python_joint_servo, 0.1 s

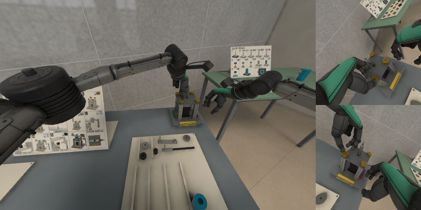R joints 90 58 -70 100 72 -57 36, 631 -189 901, 5 24 -97, 98 18 9, 36, tips 14 21 125, 24 72 125, 6 72 125, -10 40 66, -22 39 60. L joints 114 11 -90 68 73 -67 44, 668 -54 946, 0 0 -100, -95 30 -1, 18, tips 25 -30 124, 25 -67 126, 4 -59 124, -10 -43 56, -22 -42 51. Torso joints 153. Base. Head 6 21. Camera 204 9 1208, 81 10 -57, 10 -99 -3
right.servo_j([1.578, 1.012, -1.218, 1.743, 1.260, -0.997, 0.626])
right.gripper.move(0.036)
right.move_thumb(0.014, 0.021, 0.125)
right.move_index(0.024, 0.072, 0.125)
right.move_middle(0.006, 0.072, 0.125)
right.move_ring(-0.010, 0.040, 0.066)
right.move_little(-0.022, 0.039, 0.060)
left.servo_j([1.983, 0.201, -1.570, 1.187, 1.275, -1.164, 0.763])
left.gripper.move(0.018)
left.move_thumb(0.025, -0.030, 0.124)
left.move_index(0.025, -0.067, 0.126)
left.move_middle(0.004, -0.059, 0.124)
left.move_ring(-0.010, -0.043, 0.056)
left.move_little(-0.022, -0.042, 0.051)
torso.move(0.153)
base.move(0.000, 0.000, 0.000)
head.move(0.107, 0.362)

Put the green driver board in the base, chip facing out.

right.servo_j([1.603, 0.982, -1.243, 1.849, 1.135, -1.056, 0.648])
right.move_index(0.024, 0.072, 0.126)
right.move_middle(0.007, 0.073, 0.125)
right.move_little(-0.021, 0.039, 0.060)
left.servo_j([2.004, 0.247, -1.537, 1.247, 1.284, -1.148, 0.659])
left.gripper.move(0.035)
left.move_thumb(0.018, -0.022, 0.125)
left.move_index(0.024, -0.074, 0.126)
left.move_middle(0.005, -0.071, 0.125)
left.move_ring(-0.010, -0.041, 0.060)
left.move_little(-0.022, -0.040, 0.055)
